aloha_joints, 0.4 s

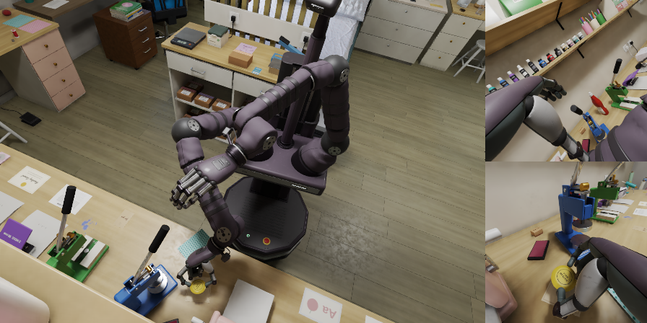R joints 22 54 44 94 61 -70 -21, 725 -169 40, 60 18 -78, 28 -96 -1, 28, tips 15 12 123, 14 73 123, 6 37 65, -9 36 57, -23 35 52. L joints -88 36 -51 94 11 7 2, 576 -223 392, 42 -31 -85, -69 50 -52, 114, tips 15 25 137, 21 -109 141, 4 -110 140, -13 -111 136, -28 -110 119. Torso joints 499. Camera 938 -40 1050, -62 -10 -78, -27 96 9
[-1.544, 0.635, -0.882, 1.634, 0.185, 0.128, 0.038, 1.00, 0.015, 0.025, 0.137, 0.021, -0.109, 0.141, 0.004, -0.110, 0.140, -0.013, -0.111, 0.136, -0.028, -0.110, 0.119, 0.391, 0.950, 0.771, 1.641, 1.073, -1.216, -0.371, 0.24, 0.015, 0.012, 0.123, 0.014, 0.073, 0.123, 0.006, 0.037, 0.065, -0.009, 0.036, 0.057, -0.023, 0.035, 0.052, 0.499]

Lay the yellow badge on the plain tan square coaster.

[-1.543, 0.635, -0.882, 1.633, 0.185, 0.129, 0.038, 1.00, 0.015, 0.024, 0.137, 0.021, -0.110, 0.141, 0.004, -0.110, 0.140, -0.013, -0.111, 0.136, -0.028, -0.111, 0.118, 0.386, 0.969, 0.769, 1.633, 1.058, -1.221, -0.360, 0.11, 0.015, 0.018, 0.121, 0.015, 0.066, 0.121, 0.006, 0.037, 0.065, -0.009, 0.036, 0.058, -0.023, 0.035, 0.052, 0.498]
